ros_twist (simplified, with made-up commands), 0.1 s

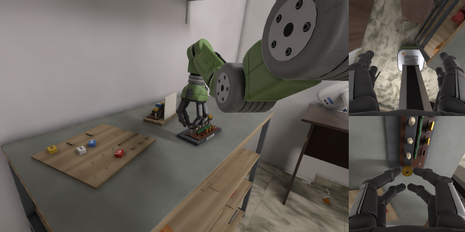R 218 -534 75, 5 11 -99, -91 42 0, 24, tips 19 -19 146, 18 20 146, -18 8 142, -18 -11 143. L 452 78 190, 0 0 -100, 0 -100 0, 126, tips 18 74 147, 18 -74 147, -18 -74 147, -18 74 147. Base. Camera 190 102 357, 13 -92 -37, -99 -16 6

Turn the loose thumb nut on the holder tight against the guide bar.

right_twist: {linear: {x: -0.041, y: 0.002, z: -0.001}, angular: {x: -0.01, y: 0.00, z: 2.13}}
right_gripper: {position: 0.023}
right_thumb: {thumb_x: 0.000, thumb_y: -0.013, thumb_z: 0.000}
right_index: {index_x: 0.000, index_y: 0.000, index_z: 0.000}
right_middle: {middle_x: 0.000, middle_y: 0.012, middle_z: 0.010}
right_ring: {ring_x: 0.000, ring_y: 0.000, ring_z: 0.000}
left_twist: {linear: {x: 0.000, y: 0.000, z: 0.000}, angular: {x: 0.00, y: 0.00, z: 0.00}}
left_gripper: {position: 0.126}
left_thumb: {thumb_x: 0.000, thumb_y: 0.000, thumb_z: 0.000}
left_index: {index_x: 0.000, index_y: 0.000, index_z: 0.000}
left_middle: {middle_x: 0.000, middle_y: 0.000, middle_z: 0.000}
left_ring: {ring_x: 0.000, ring_y: 0.000, ring_z: 0.000}
cmd_vel: {linear: {x: 0.000, y: 0.000}, angular: {z: 0.00}}
